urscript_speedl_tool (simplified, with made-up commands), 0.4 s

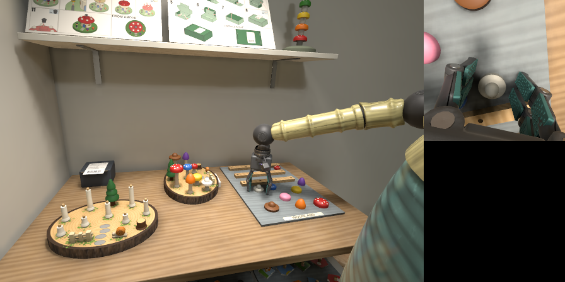R 214 451 837, 0 100 0, -96 0 29, 64. Base. Camera 480, 1 29 96, 100 -4 0

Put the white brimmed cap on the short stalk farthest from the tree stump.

speedl(in_tool([0.000, -0.002, 0.001, 0.00, 0.00, 0.00]), a=5)
rq_move(203)
set_base([0.000, 0.000, 0.000])
